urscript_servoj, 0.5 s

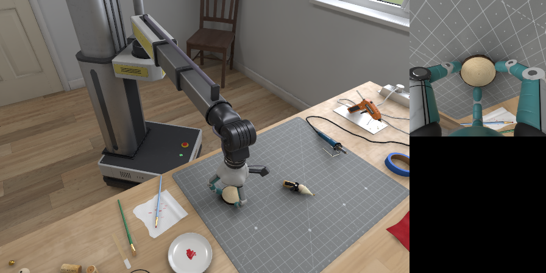R joints 52 199 199 0 -90 60, 568 -658 765, 0 0 -100, -37 -93 0, 61, tips 0 -41 141, 36 22 141, -28 16 134. Torso joints 532. Camera 582 -1155 1437, -15 74 -66, 98 21 2
servoj([0.9045, 0.199, 0.199, 0.0035, -1.5708, 1.0445])
rq_move(146)
set_thumb([0.000, -0.041, 0.141])
set_index([0.036, 0.022, 0.141])
set_middle([-0.028, 0.016, 0.134])
set_torso([0.532])

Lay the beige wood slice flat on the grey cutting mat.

rq_move(145)
set_thumb([0.000, -0.042, 0.142])
set_index([0.036, 0.022, 0.142])
set_middle([-0.029, 0.016, 0.135])
set_torso([0.530])
